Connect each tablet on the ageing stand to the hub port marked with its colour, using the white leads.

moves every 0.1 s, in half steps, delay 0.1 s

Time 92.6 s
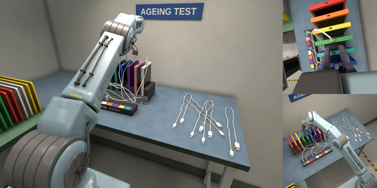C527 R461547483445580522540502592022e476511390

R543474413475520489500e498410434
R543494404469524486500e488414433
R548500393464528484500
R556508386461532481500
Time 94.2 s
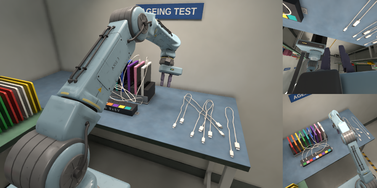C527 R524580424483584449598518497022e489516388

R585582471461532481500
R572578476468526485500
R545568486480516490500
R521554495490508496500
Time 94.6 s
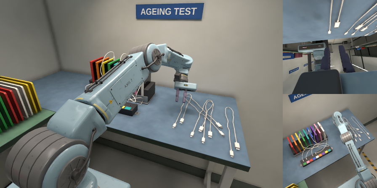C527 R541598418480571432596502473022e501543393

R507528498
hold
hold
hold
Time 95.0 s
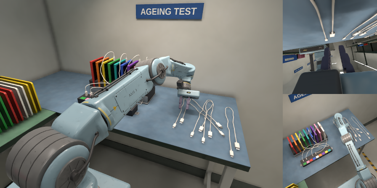C527 R542603418479569431596500471022e502548393

hold
hold
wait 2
R495510488494506500500
R493526475489514503500
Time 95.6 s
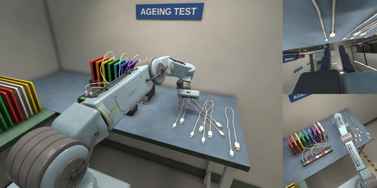C527 R542604417478568430595500470022e502548393

R492542466486518506500
R494550465485518505500
R496540478
R498526490497504500500
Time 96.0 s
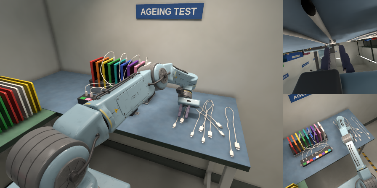C527 R540613411468561427591499459022e504554392

R499510499
hold
hold
R500500500500500500478
hold
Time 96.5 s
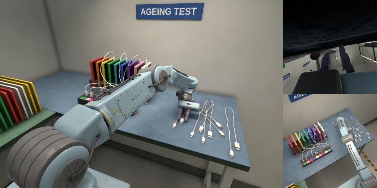C527 R540614410467561427591499459022e505554392

hold
hold
hold
hold
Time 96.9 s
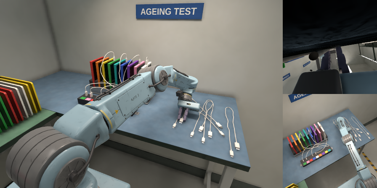C527 R540614410467561427591499459015e505554392

hold
hold
R498472496
R492444491501498501500
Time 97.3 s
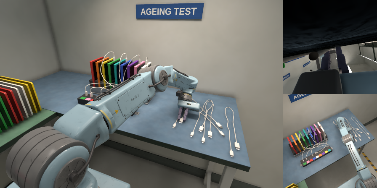C527 R540612410467560427591500458014e504552392

R478430488512492505500e466400499
R463432488519486509500
R451434489526480510500
R440450489535474512500
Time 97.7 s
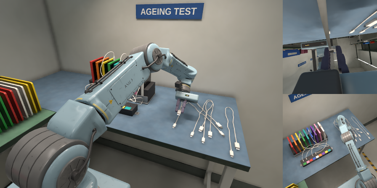C527 R533597407471568433594510468014e496528390

R429466493540468515500
R423468493542466516500
R426470493542468516500
R426470493542468516500
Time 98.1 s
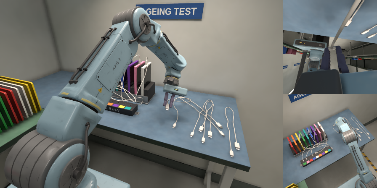C527 R517590405476583450596527497014e485503380

R426468493542468516500
R425468494542468516500
R425468497543466517500
R424472501543466517500
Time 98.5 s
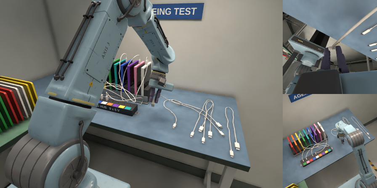C527 R500584404475592472589534530014e478486366

R424474507543468517500
R423478511542468516500
R423484520542468516500
R421490531543468517500
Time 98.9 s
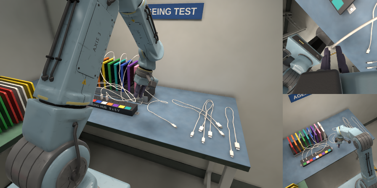C527 R483579407467594495573529562014e475477354

R423500547543468517500e501496493
R423512568543468517500
R426528589541470518500
R431540604538472515500
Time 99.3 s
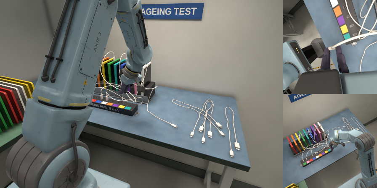C527 R467581420454588514553514584014e478479356

R438552608533474514500
R450566595526480510500
R468570571517490508500
R483556543509496505500
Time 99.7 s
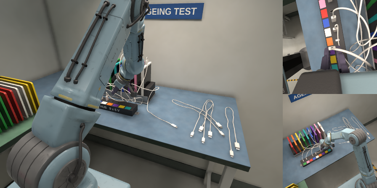C527 R455594440445581523539501592014e486494371

R494540522
hold
R499506501500500500500
hold
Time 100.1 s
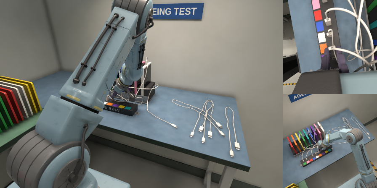C527 R455599442444580524538500592014e488498375

hold
hold
hold
R501502501
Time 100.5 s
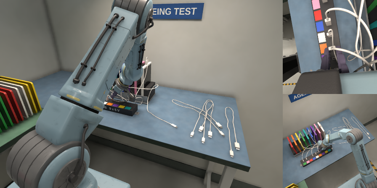C527 R455599442444580523538500592014e488498375

hold
hold
hold
hold
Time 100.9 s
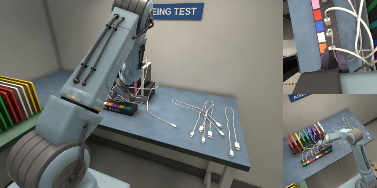C527 R455599442444580523538500592014e488499375

hold
R499506499
R497512497
R497514497
